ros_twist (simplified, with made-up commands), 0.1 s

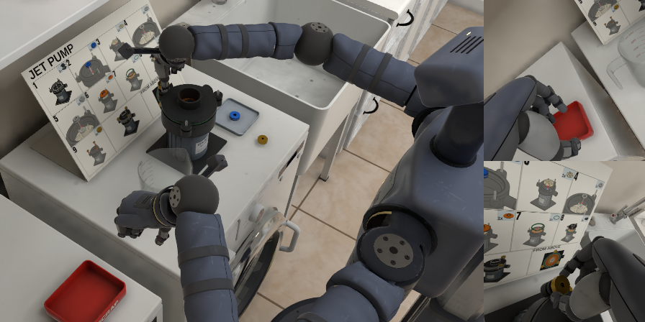R 698 -64 182, 0 0 -100, 67 -74 0, 10, tips 15 29 124, 15 65 125, 6 44 68, -10 40 61, -21 39 55. L 465 321 215, 0 0 -100, -100 0 0, 25, tips 15 -19 125, 15 -75 125, 6 -43 74, -10 -40 66, -22 -39 59. Base. Camera 118 760 1059, 26 -61 -75, -86 -49 11

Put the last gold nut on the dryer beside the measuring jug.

right_twist: {linear: {x: 0.002, y: 0.000, z: 0.024}, angular: {x: 0.00, y: 0.00, z: 0.00}}
right_gripper: {position: 0.000}
right_thumb: {thumb_x: 0.000, thumb_y: 0.000, thumb_z: 0.000}
right_index: {index_x: 0.000, index_y: 0.000, index_z: 0.000}
right_middle: {middle_x: 0.000, middle_y: 0.000, middle_z: 0.000}
right_ring: {ring_x: 0.000, ring_y: 0.000, ring_z: 0.000}
right_little: {little_x: 0.000, little_y: 0.000, little_z: 0.000}
left_twist: {linear: {x: 0.000, y: 0.000, z: 0.000}, angular: {x: 0.00, y: 0.00, z: 0.00}}
left_gripper: {position: 0.025}
left_thumb: {thumb_x: 0.000, thumb_y: 0.000, thumb_z: 0.000}
left_index: {index_x: 0.000, index_y: 0.000, index_z: 0.000}
left_middle: {middle_x: 0.000, middle_y: 0.000, middle_z: 0.000}
left_ring: {ring_x: 0.000, ring_y: 0.000, ring_z: 0.000}
left_little: {little_x: 0.000, little_y: 0.000, little_z: 0.000}
cmd_vel: {linear: {x: 0.000, y: 0.000}, angular: {z: 0.00}}
